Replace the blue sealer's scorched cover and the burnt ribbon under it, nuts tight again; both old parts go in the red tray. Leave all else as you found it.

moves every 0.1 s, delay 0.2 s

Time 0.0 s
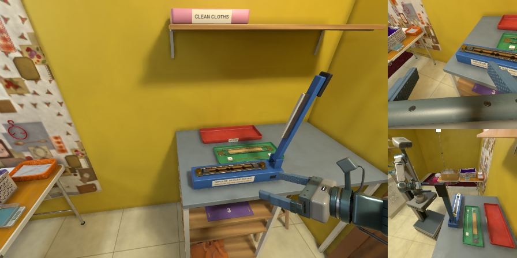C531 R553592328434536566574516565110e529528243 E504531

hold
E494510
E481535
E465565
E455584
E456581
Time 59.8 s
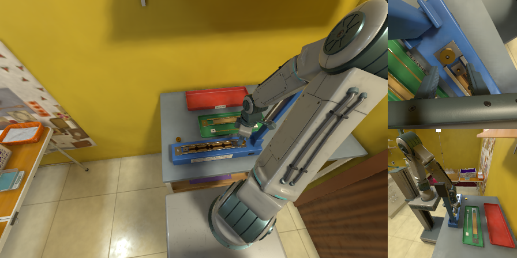C554 R555665354500600500460500408043e563532307 E492554

hold
R502503500500500500497
R505506500500500500493
R507511501
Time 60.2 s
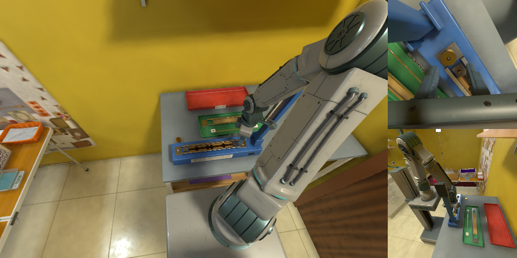C554 R555665354500600500460500408040e563532308 E492554

R508513501
R505512501
R503508501500502500500
R500505500500511500500
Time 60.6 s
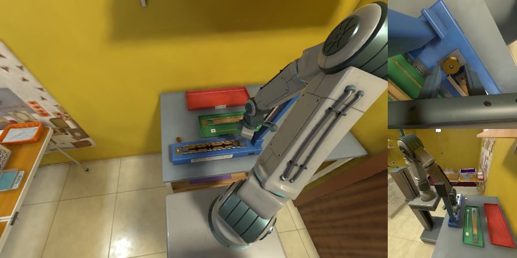C554 R558670354500600500460500408036e565535311 E492554

R500503500501523500500
R500501500501536500500
R500500500500546500500
R500500500500550500500
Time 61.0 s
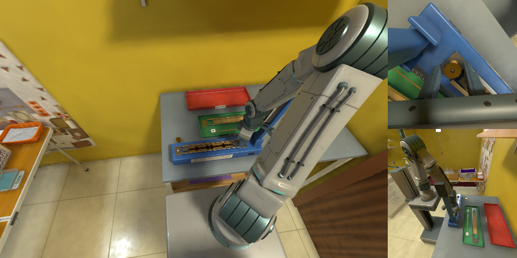C554 R558672354500600500435500424036e563535313 E492554

R500500500500551500500
R500500500500551500500
R500500500500551500500
R500500500500551500500e488499503
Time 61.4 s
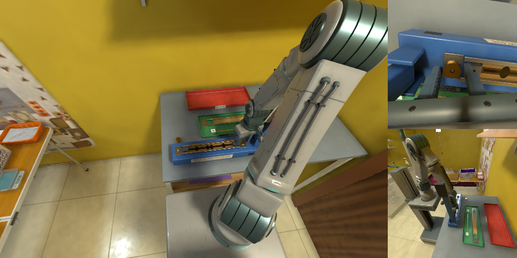C554 R558672354500600500401500485036e556533316 E492554

R500500500500551500500
R500500500500551500500
R500500500500549500500
R500500500500542500500
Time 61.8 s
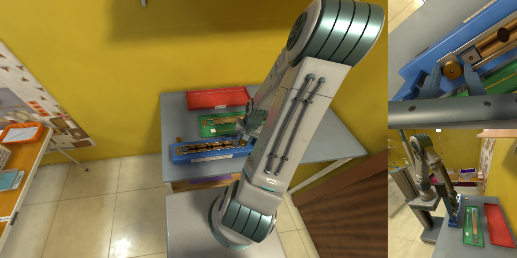C554 R558672354500600500416500555036e550533317 E492554

R500499500500530500475
R500499500500506500500
R500500500500483500500
R499500500500464500500
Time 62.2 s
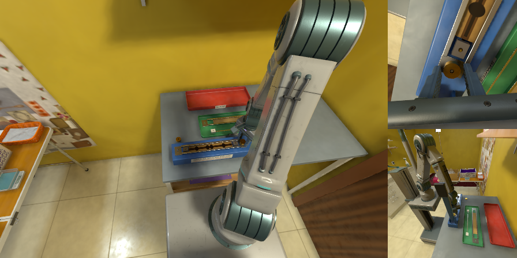C554 R558672354500600500445500584025e547533318 E492554

R499500500500453500500
R499500500500448500500
R499500500500447500500
R500500500500447500500
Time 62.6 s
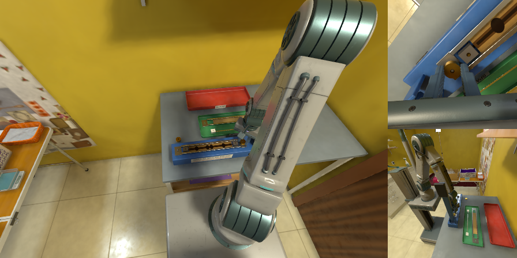C554 R558672354500600500408500539025e551533317 E492554

R500500500500448500500
R500500500500448500500
R500500500500448500500e521503494
R500500500500448500500
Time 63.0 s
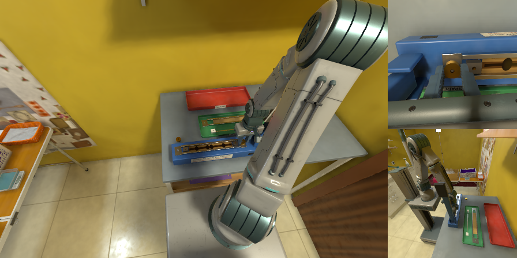C554 R558672354500600500406500466025e557533315 E492554

R500500500500450500500
R500500500499458500500
R500500500499468500500
R500500500500482500500
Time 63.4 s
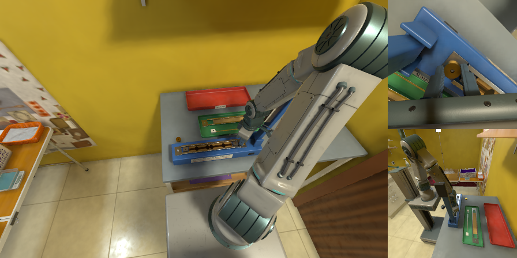C554 R558672354500600500449500414025e565535312 E492554

hold
hold
R500500501500512500511
R500500501500526500500
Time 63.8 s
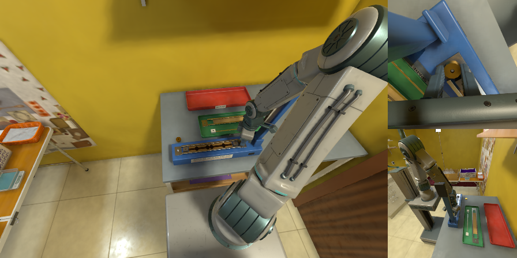C554 R558672354500600500463500407025e567535312 E492554

R500500500500540500500
R500500500500549500500
R500500500500554500500
R500500500501555500500
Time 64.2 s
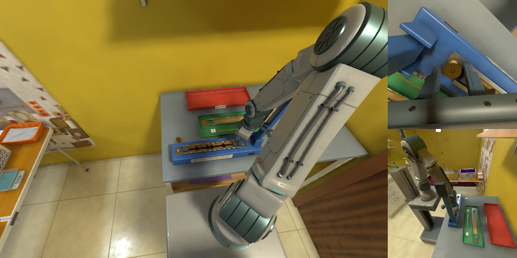C554 R558672354500600500423500436036e562534314 E492554

R500500500501555500500
R499500500500555500500
R500500500500555500500
R500500500500556500500
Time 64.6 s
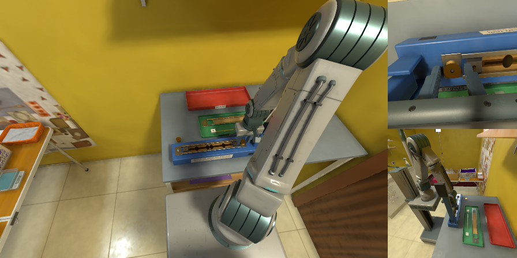C554 R558672354500600500400500509036e554533316 E492554

R500499500500556500500
R500499500500555500500
R500500500500555500500
R500500500500555500500
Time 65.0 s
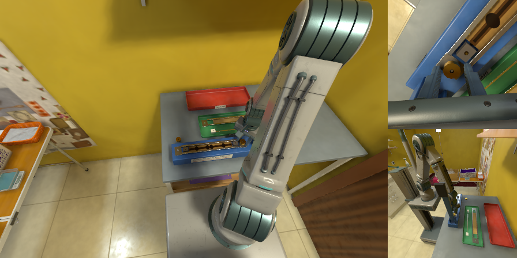C554 R558672354500600500437500577036e547533318 E492554

R500500500500555500500
R500500500500553500500e489501503
R500500499500545500500
R500500500500532500475
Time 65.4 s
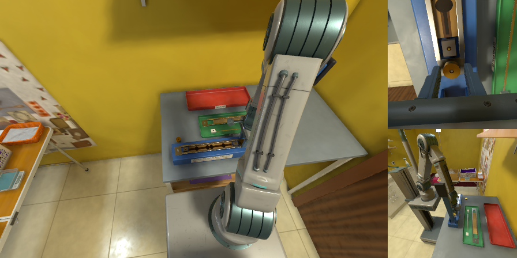C554 R558672354500600500509500600036e541533320 E492554

R499500500500507500500
R500500500500482500500
R500500500500462500500
R500500500500450500500
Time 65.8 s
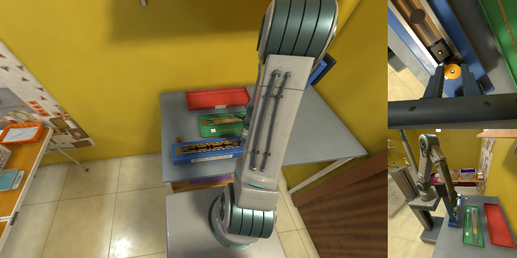C554 R558671354500600500525500597026e540533320 E492554

R500500500500445500500
R500500501500445500500
R500500501500445500500
R500500501500444500500
